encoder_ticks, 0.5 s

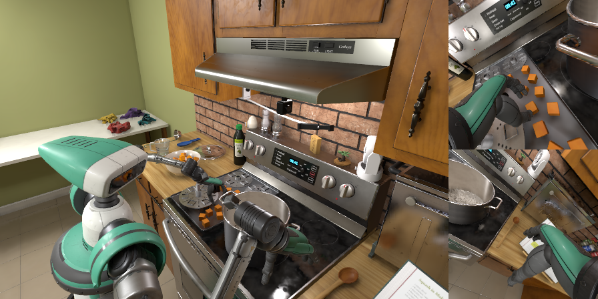R joints -50 80 110 105 95 -105 6, 329 -497 284, 0 0 -100, 100 0 0, 96, tips 15 -12 123, 21 106 124, 4 106 125, -13 107 122, -28 104 102. L joints 100 49 -88 118 60 -70 78, 513 69 60, 0 -21 -98, -100 1 0, 36, tips 15 -21 124, 24 -72 125, 6 -73 125, -10 -40 66, -21 -39 59. Torso joints 231. Base. Camera -17 -777 784, 51 75 -42, 82 -57 -3
1483,2956,3304,3243,3129,853,2112,96,15,-12,123,21,106,124,4,106,125,-13,107,122,-28,104,102,3182,2603,1051,3391,2735,1249,2934,36,15,-21,124,24,-72,125,6,-73,125,-10,-40,66,-21,-39,59,231,0,0,2048

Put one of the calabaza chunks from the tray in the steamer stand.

1484,2957,3306,3242,3129,850,2113,96,15,-12,123,21,106,124,4,106,125,-13,107,122,-28,104,102,3169,2581,1012,3397,2673,1229,3034,36,15,-21,124,24,-71,126,6,-72,125,-10,-40,66,-21,-39,59,230,0,0,2048
